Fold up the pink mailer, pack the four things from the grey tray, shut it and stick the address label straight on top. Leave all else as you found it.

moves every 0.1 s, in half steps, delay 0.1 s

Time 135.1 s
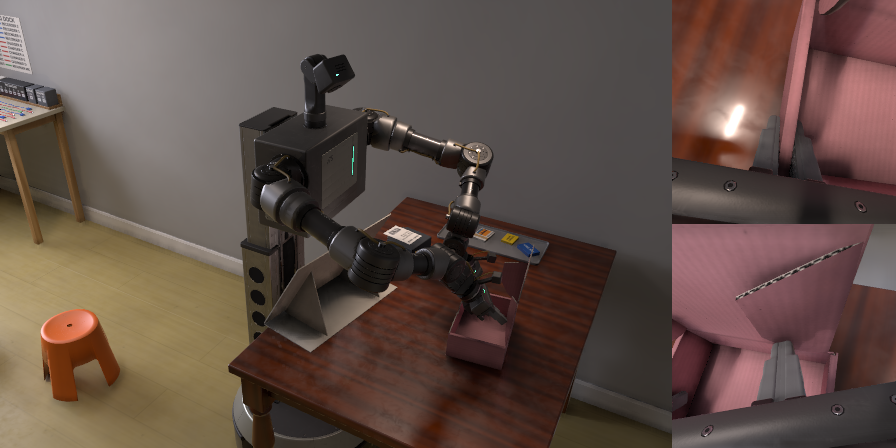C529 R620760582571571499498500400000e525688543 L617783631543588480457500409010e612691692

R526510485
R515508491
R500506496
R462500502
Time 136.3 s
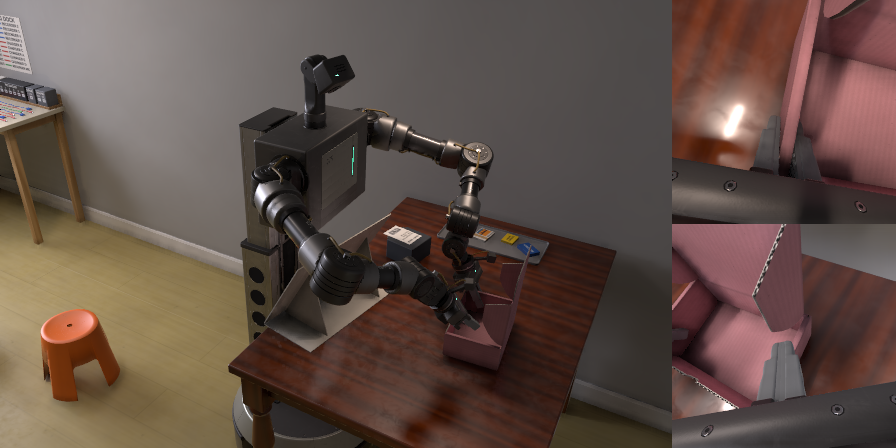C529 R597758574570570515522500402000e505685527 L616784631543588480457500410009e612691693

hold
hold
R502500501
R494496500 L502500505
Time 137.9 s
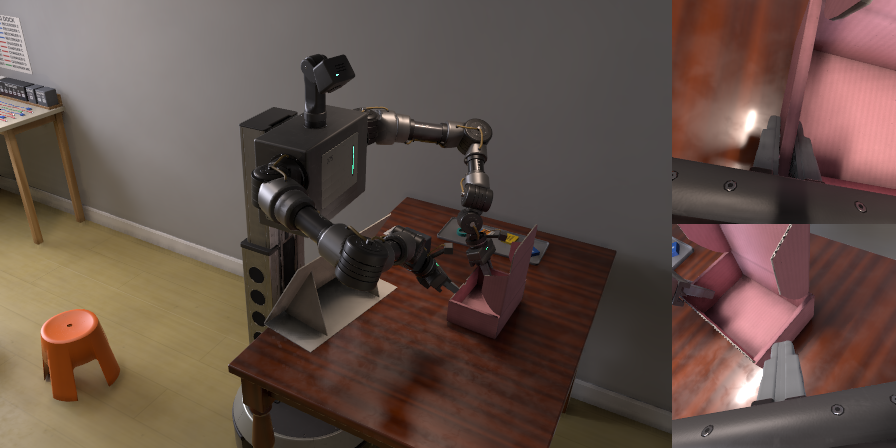C529 R589751607570569519527500404000e518682535 L632784664539588474444500417010e618686732

hold
hold
hold
hold
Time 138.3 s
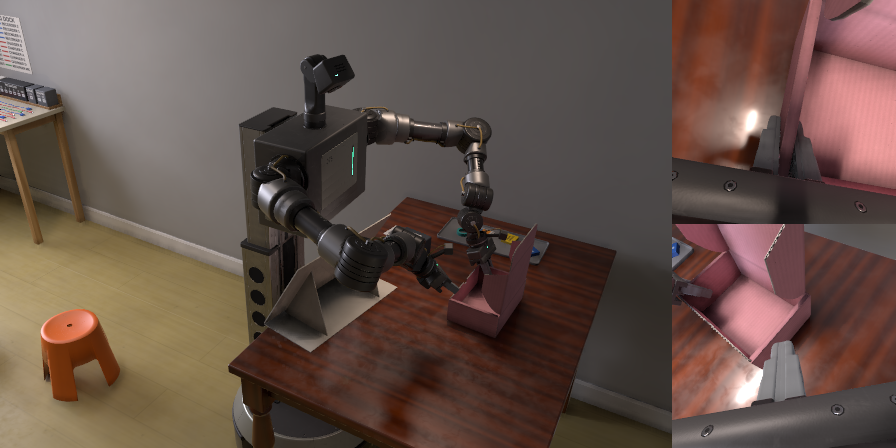C529 R589751606570569520527500404000e518682535 L632783664539588474444500417009e618686734

hold
R500500500 L499498502
hold
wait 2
L498500499500500500526
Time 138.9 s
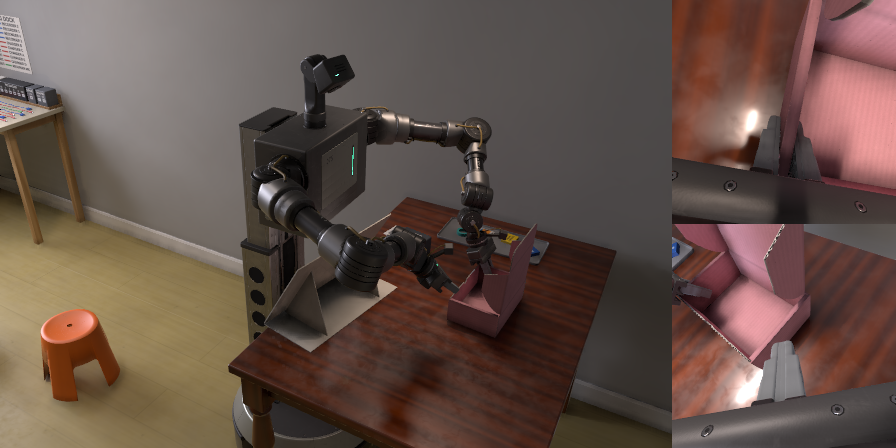C529 R590751606570569520527500404000e518682535 L632783665539588474444500417009e618686734

hold
hold
L500498500
hold
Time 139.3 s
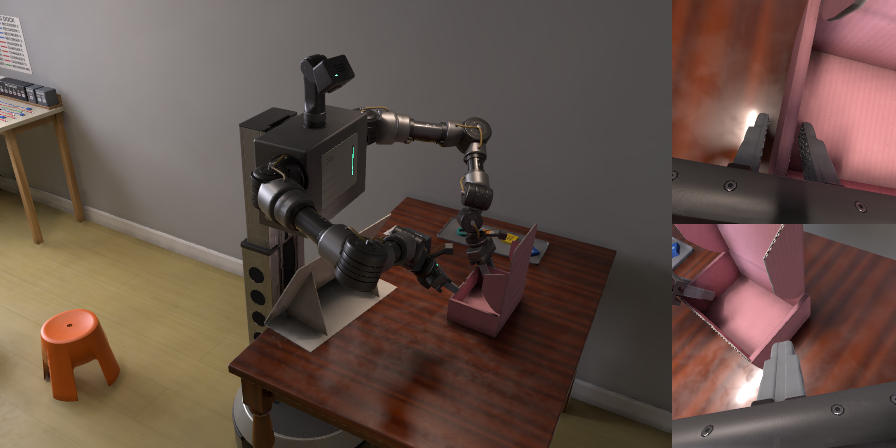C529 R589751606570569520527500404000e518682535 L632783665539588474444500417036e618686734

hold
hold
hold
R500500494504512506530 L493460506
R501502487507524514500 L485422515500500500540
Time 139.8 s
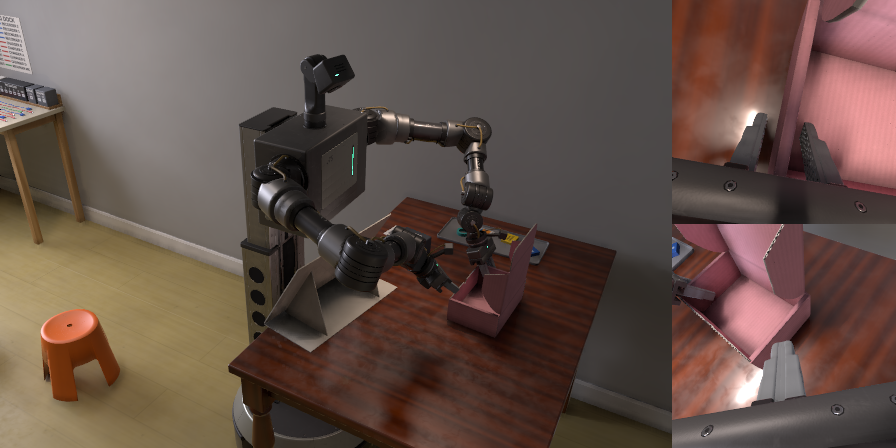C529 R589752606569569519526501403000e518682535 L632782665539588474444500417035e618685734

R501502487511528515500 L484412532502502501540
R501502487511528515500 L490424550501502503540
R502502486509530515500 L501450570503502503540
R501502487508530516500 L509482588506502507537e477478586
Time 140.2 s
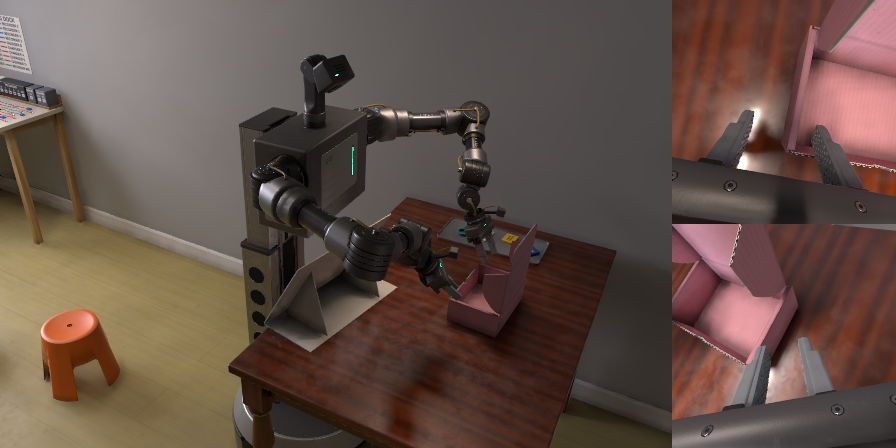C529 R590752603564576511505510401030e523678539 L630765673538589474443500418068e617674743

R503502488508528516500 L514500597505502509500e471486592
R502502486509528515500 L516502598505502509500e466496592
R500502485509528515500 L515504595506502507500e460502585
R500502485511528515500e518478518 L514504597504502506500e457502588
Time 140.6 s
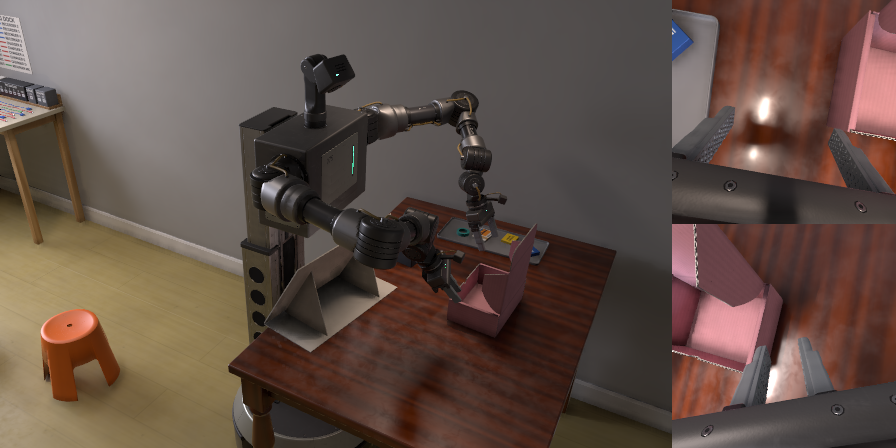C529 R590753600557582504482517403030e527674543 L633764694533592477442500418098e611671762

R502504486511528515500 L516504598504504506500
R502502486508528516500 L516504598506504507500
R502502486508530516500 L516504598506502507500
R501502487509526515500 L516504593504502506500
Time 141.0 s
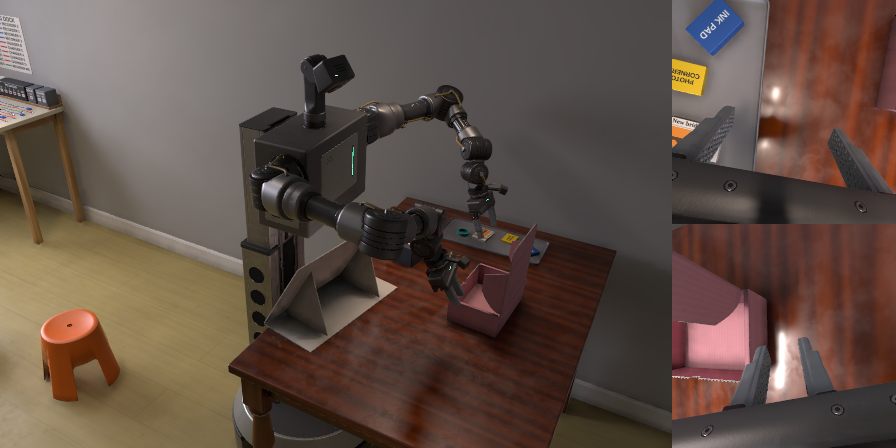C529 R590753597547588499460520411030e531670546 L636765715528594480440500420098e601672780

R499502491505516509500 L517504596506502507500
R500500496501506503500 L516504598506502507500
L514504597506502507500
L513504590504502506500
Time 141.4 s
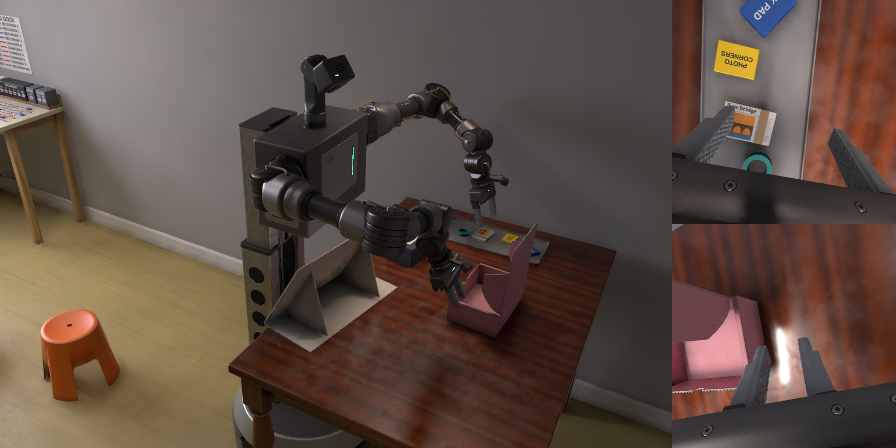C529 R590753595542591497449521416030e532669548 L640766736523596483439500421098e592674791

L509502556503502503500
hold
L500500500
hold
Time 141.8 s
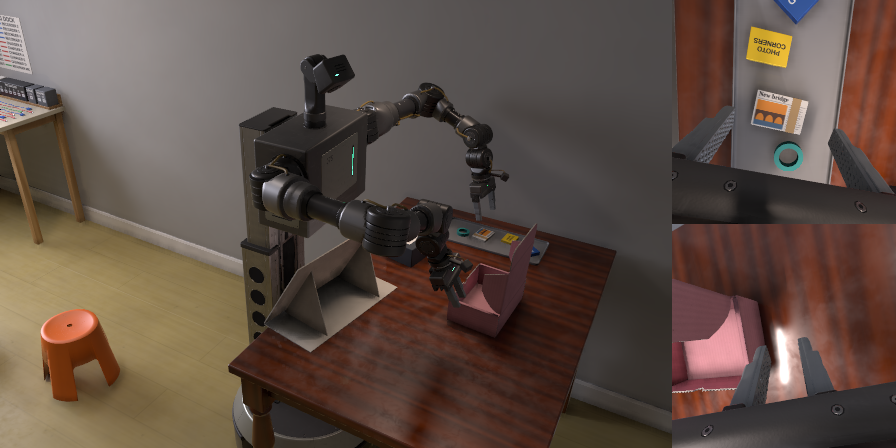C529 R591753596542591497450521416030e532669548 L642767746520597484438500422098e587675795

hold
hold
L502536501500504500494
L504572502500508500500
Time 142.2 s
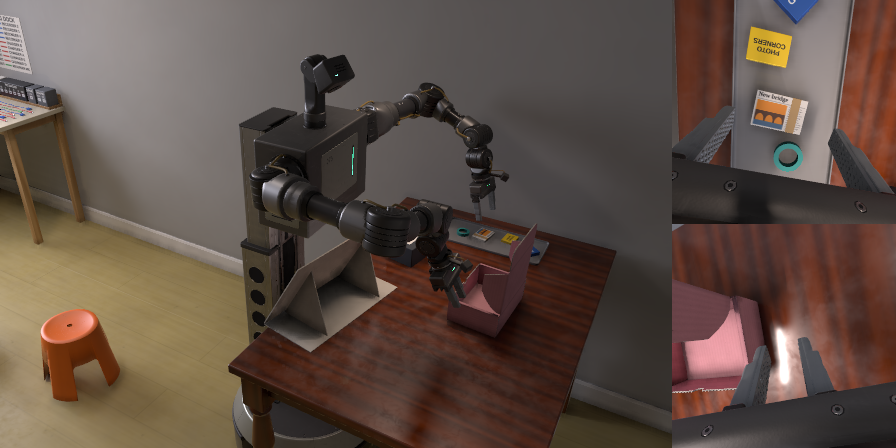C529 R590753596542591497450521416030e532669548 L642767745520597484437500422098e587675795

L504582502500508500500
L502572501500506500500
L499560502
L497546501
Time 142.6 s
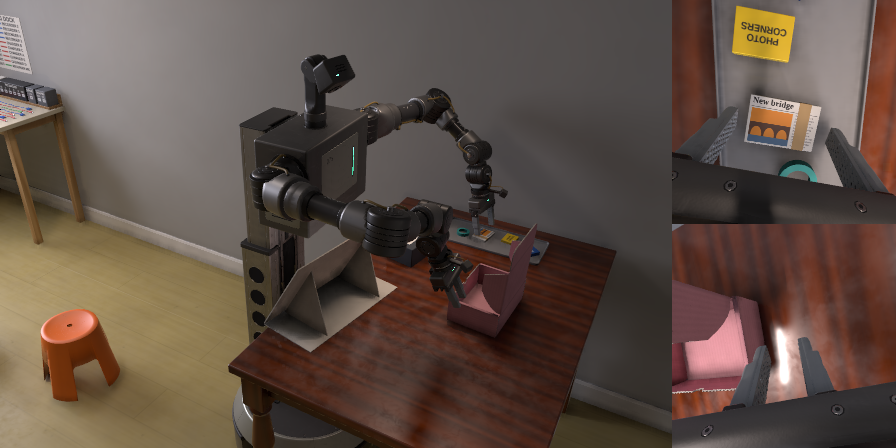C529 R591754595542591497450521416030e532669548 L643784746519597483433500425092e592678791

L498526499
L500508500
hold
L500498500500500500484
hold
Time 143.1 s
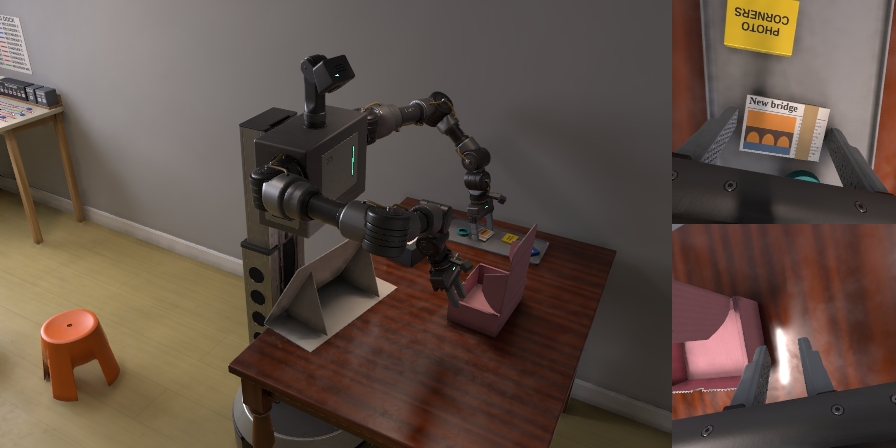C529 R591753595542591497450521416030e532669548 L642789746519597483433500425092e594681789

hold
hold
hold
hold
L500492500
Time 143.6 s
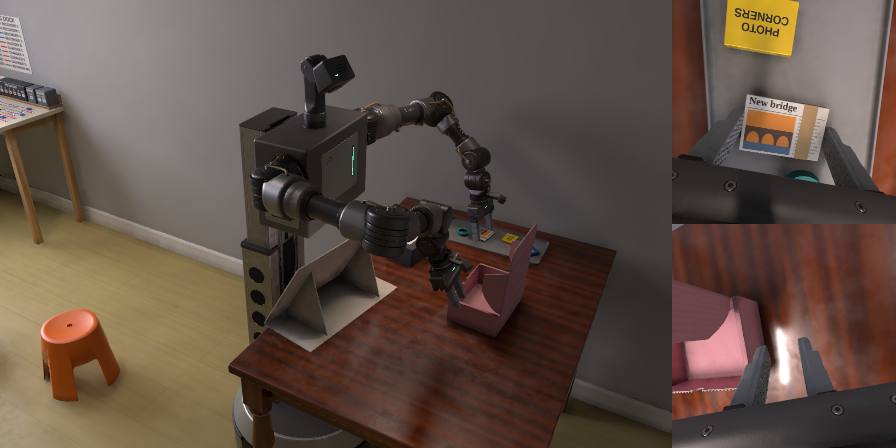C529 R591753595542591497450521416030e532669548 L642789746519597483433500425080e594681789

L500456500
L498424499
L497440501
hold
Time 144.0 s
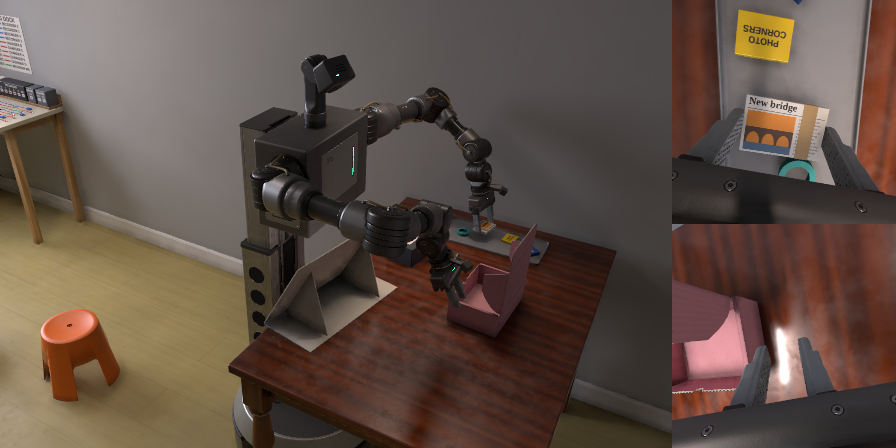C529 R591753595542591497450521416030e532669548 L642779746520597483433500425080e591678792

L501498498500502500500
hold
L500500500
L498492499500500500505
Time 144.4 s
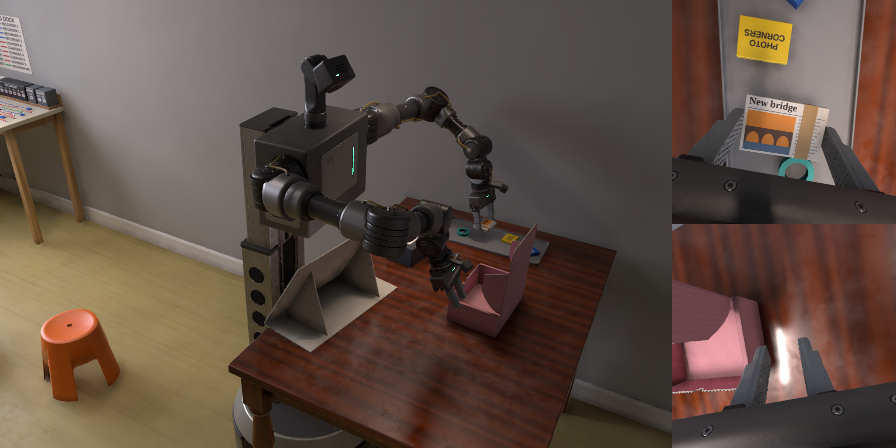C529 R591754595542591497450521416030e532669548 L643778746519597483433500426080e590677793

L496458490
L495428476500498500500
L487440447
L479470415500496500500
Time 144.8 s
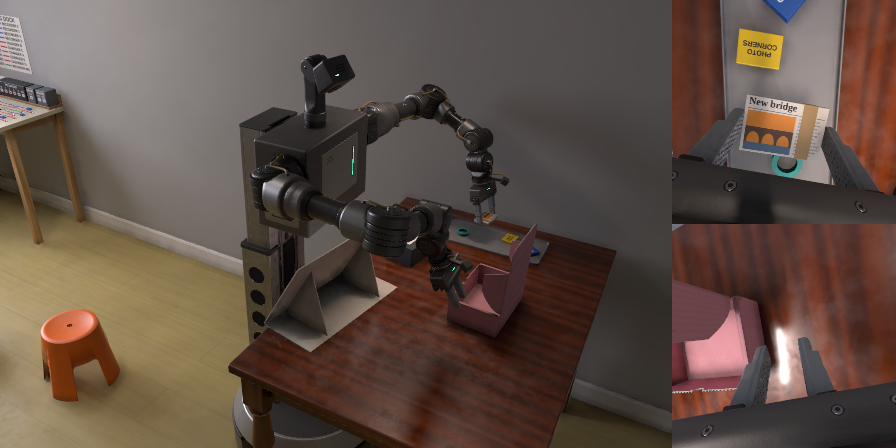C529 R591753596542591497450521416030e532669548 L642768742520597483434500425080e589676794

L477490399
L476498397500496500500
R500500500 L477498399e555492436
L475498399499496502500e557486424
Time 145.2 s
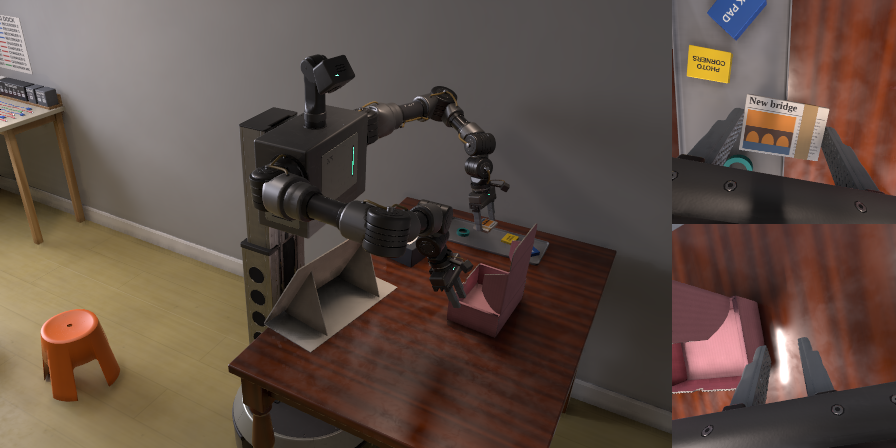C529 R591754595542591497450521416030e532669548 L636766721520597484436501423080e597675785

L475496399e554492421
L475498399500498500500
L475498399500496500500
L475498399500496500500
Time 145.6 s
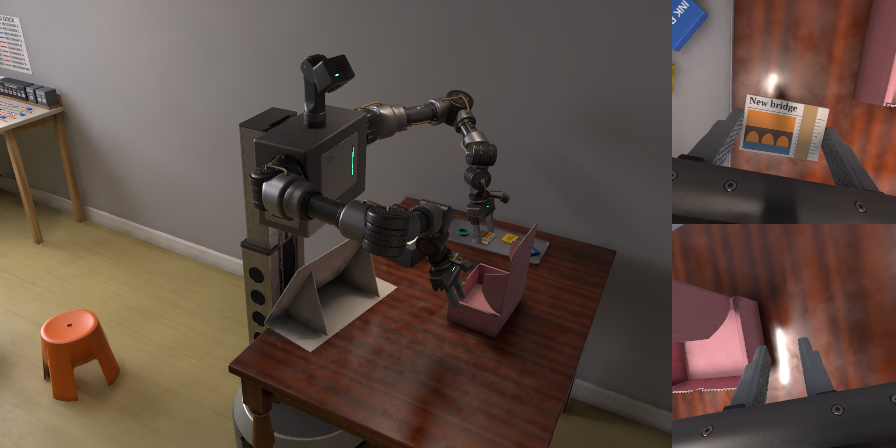C529 R590753596542591497450521416030e532669548 L631766699520597484437500422080e608673768

L475498399500496500500
L475498399e534496393
L476496401500498500500e524494395
L476496401500496500500e519496391
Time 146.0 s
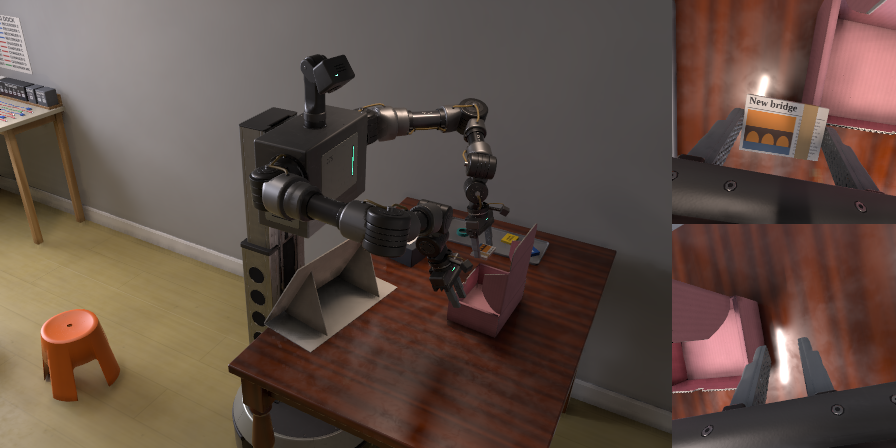C529 R590754596542591497450521416030e532669548 L625765677521597485440500420080e617673746

L476498401498496499500e512496392
L477498399498496499500e505500394
L475498399500496500500
L475498399
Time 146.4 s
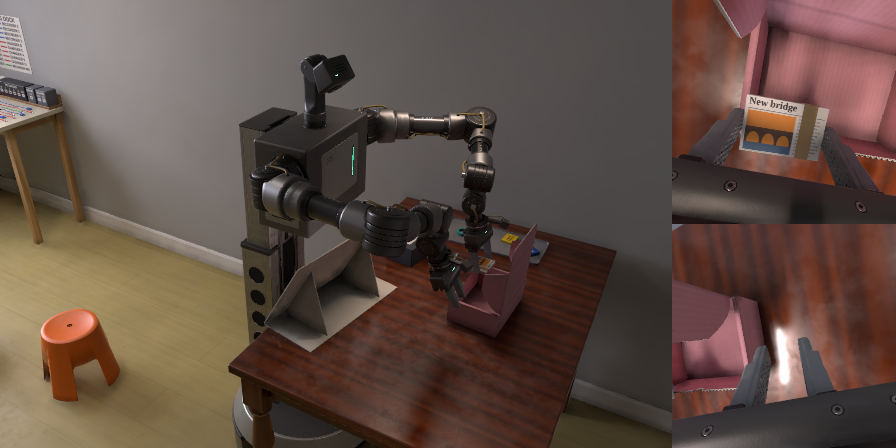C529 R591753596542591497450521416030e532669548 L620765656521597485442500418080e619672722

L475498399500498500500
L477504404498496499500
L483530421
L493560445500498500500
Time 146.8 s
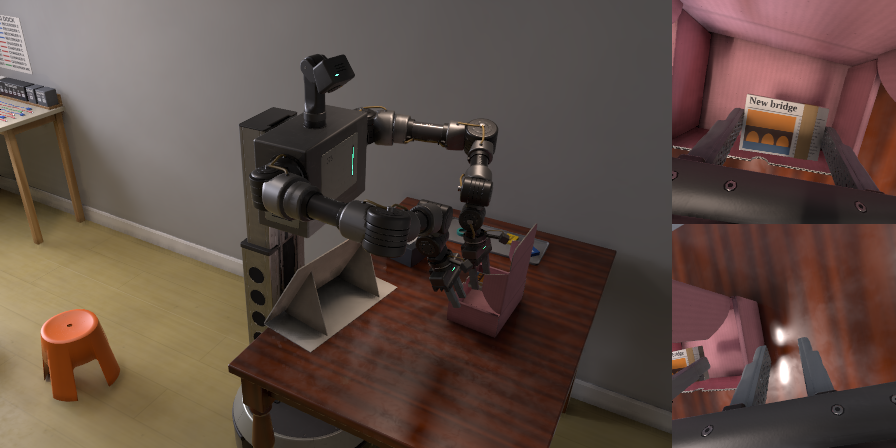C529 R590753595542591497450521416030e532669548 L614766634521597486444500417080e616674700

L501584472
L506594490e487560479
L507582499
L504560502
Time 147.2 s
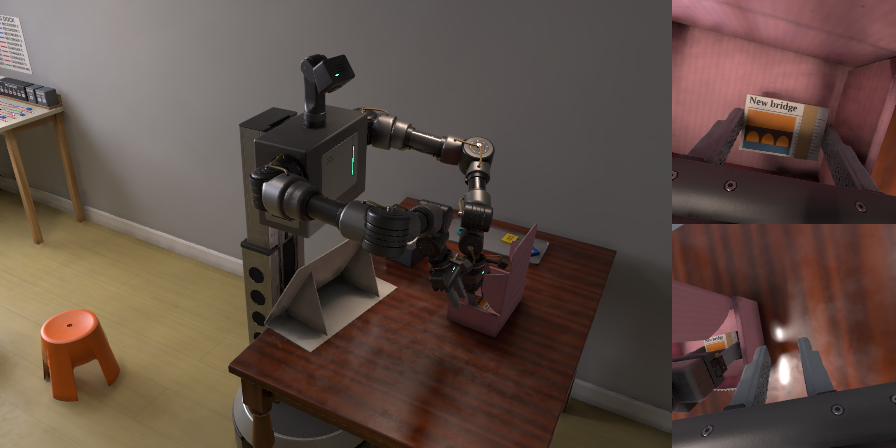C529 R591754596542591497450521416030e532669548 L615784628521597487445500417080e612685690

L501530503499500497500
L501510503499500497514
L501502503500500500511
hold
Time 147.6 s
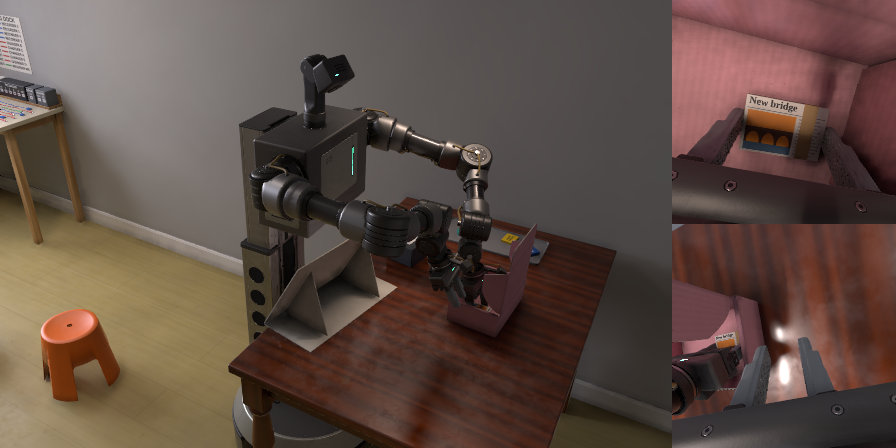C529 R590753596542591497450521416030e532669548 L615790628522597486445500417088e611691690

hold
L499500502
hold
hold
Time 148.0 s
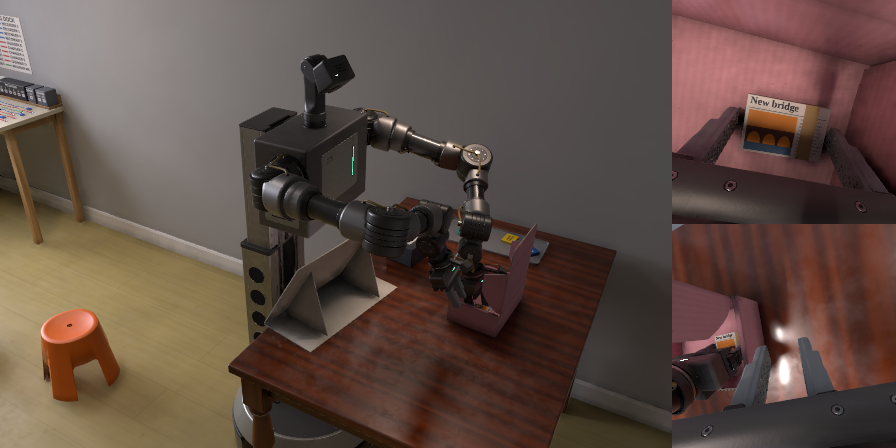C529 R590753595542591497450521416030e532669548 L615790628522597486445500417090e611691690

hold
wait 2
L494458504
L485414509
L482398512
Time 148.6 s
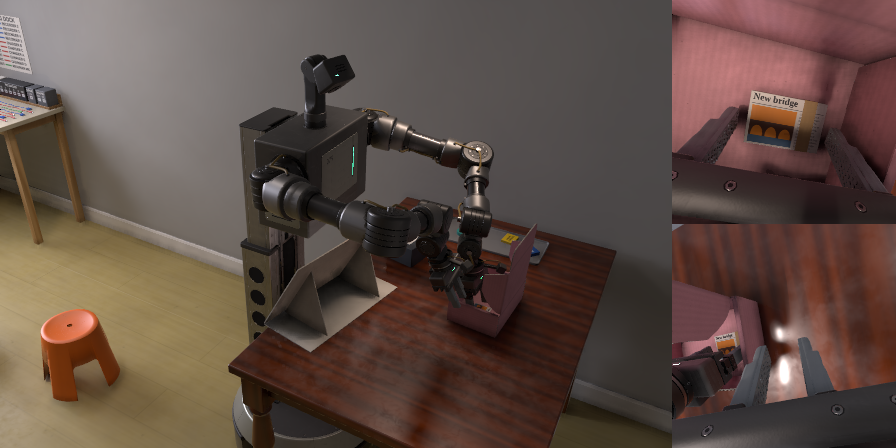C529 R591754595542591497450521416030e532669548 L614784629522597486445500416090e612689691

L486402518
L507426542500506500500
L527456570502514501500
L545480586502516501500e521476595
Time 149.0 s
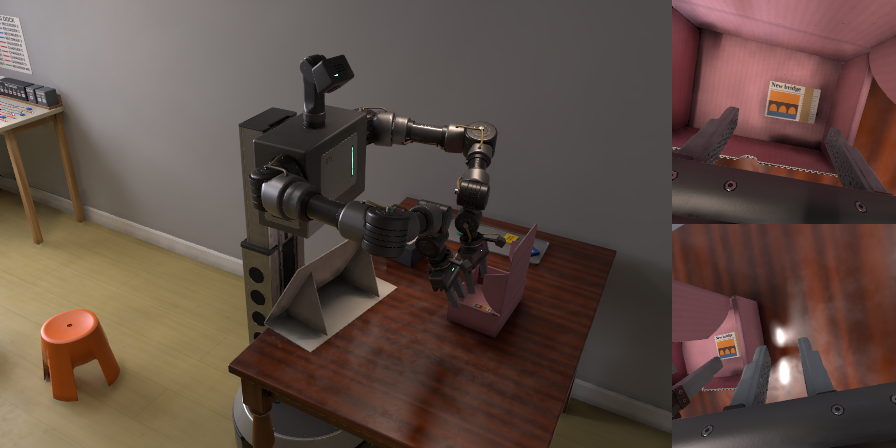C529 R590753595542591497450521416030e532669548 L613766636522596485442500418090e615676697

L549492590500516500500e516482602
L549498592499516502500
L547498591499518502500
L549496590500518500500
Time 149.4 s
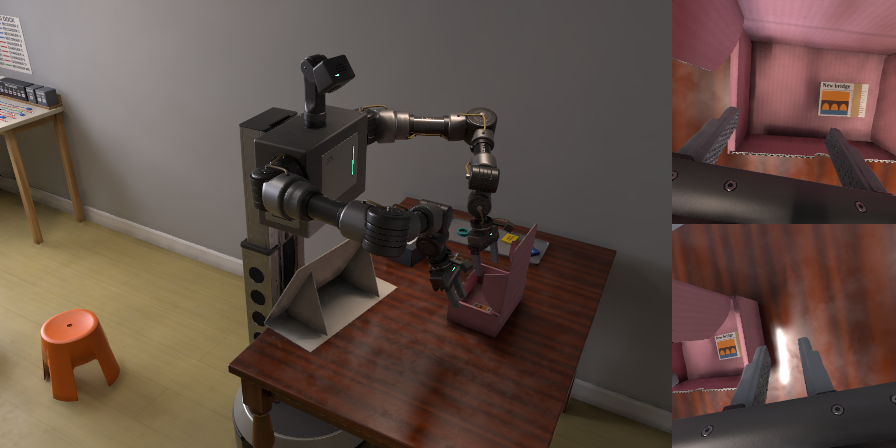C529 R591753596542591497450521416030e532669548 L624764656519597483432500426090e619672720

L549498590500516500500
L549498590500516500500
L551498591500516500481e483490584
L555500586500516500500e482490570
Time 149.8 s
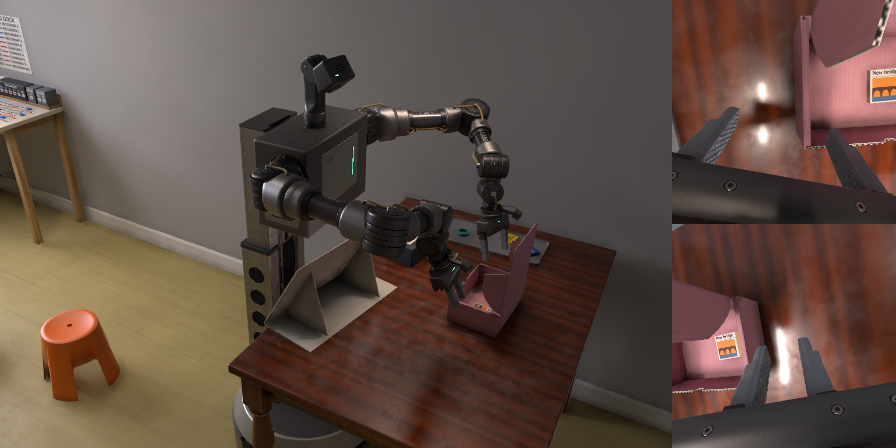C529 R591753596542591497450521416030e532669548 L635764675517597480423500436090e617672742

L561502582501518498500e481500561
L566504577501518498500e483506551
L571506575500516500500e487502536
L574506572500516500500
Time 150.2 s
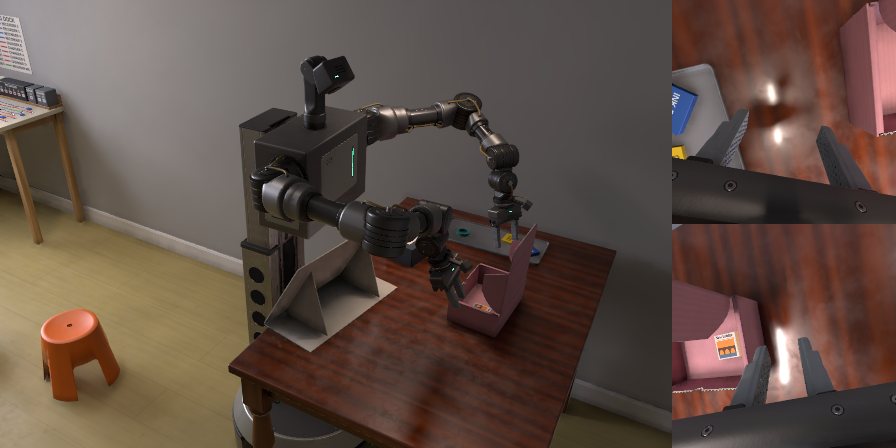C529 R591753596542591497450521416030e532670548 L649764693514597478416500446071e614671756

L573510574500516500500
L572508573500516500500
L572506571501518498500
L572506571501518498500
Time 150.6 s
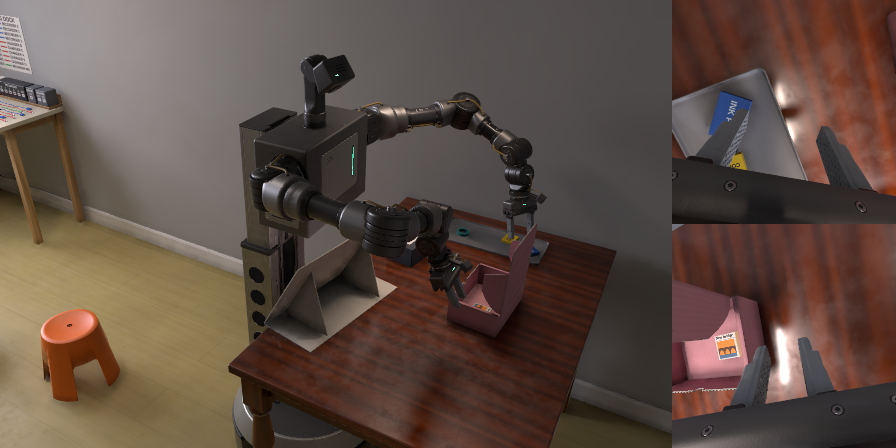C529 R590753596542591497450521416030e532669548 L665766708511597476410500457071e613672759

L568508567501516498500
L541504541
hold
L502498501
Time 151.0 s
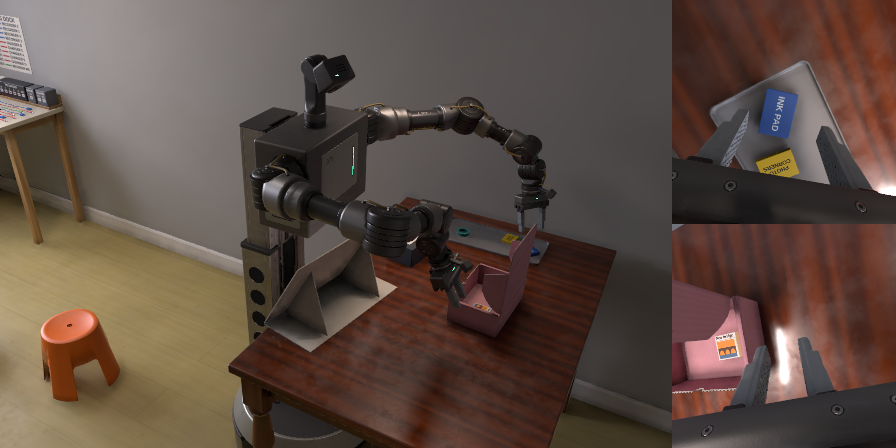C529 R591754596542591497450521416030e532669548 L677767719509597475406500466071e614674754

hold
hold
L501536503
L504570506
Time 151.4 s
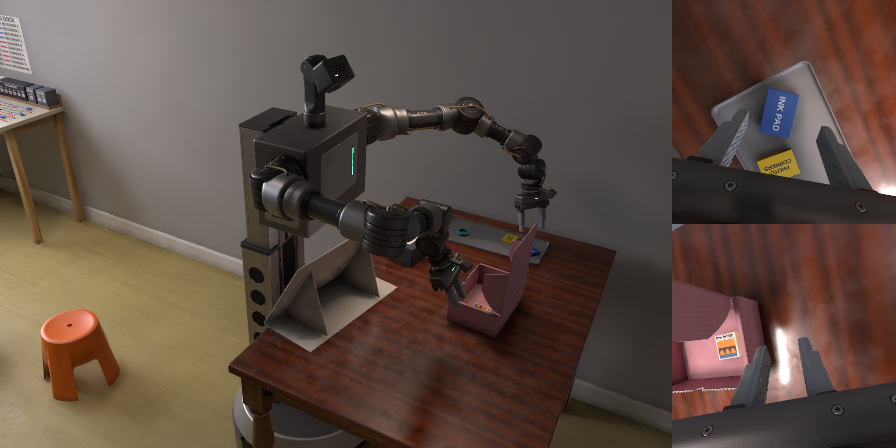C529 R590753596542591497450521416030e532669548 L677768719510597476406501465071e615674754

L504582506
L505572504
L501560503500500500500
L499546502
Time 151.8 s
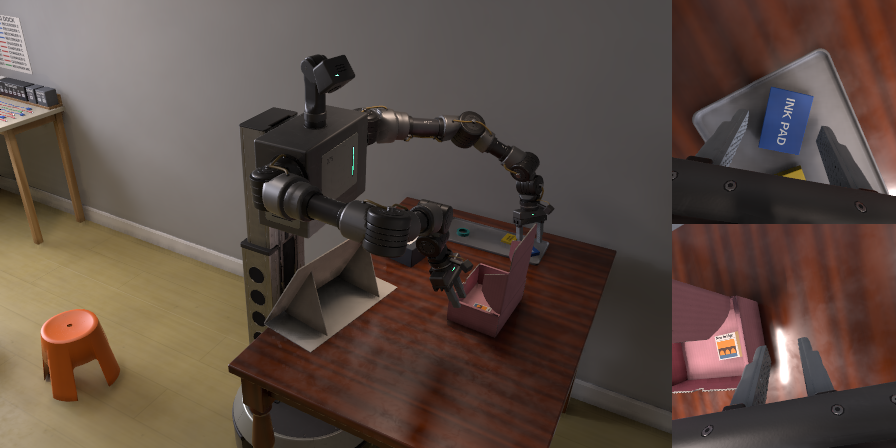C529 R591754596542591497450521416030e532669548 L678785721509597476406500465071e615685748

L500526500
hold
hold
L498498499500500500472
hold
